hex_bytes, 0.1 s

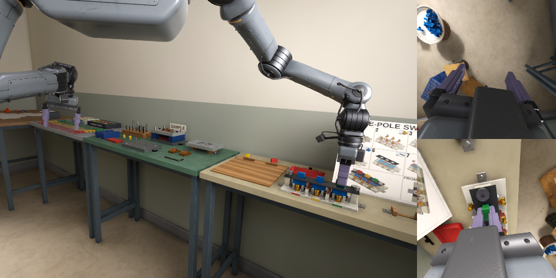R 467 266 688, 0 100 1, -55 1 -83, 14. L -590 157 872, -21 97 10, 90 15 41, 94. Base. Camera 334, 1 21 98, 100 -5 0

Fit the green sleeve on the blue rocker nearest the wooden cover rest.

800800800800800800B0B800800800800800800000800800800
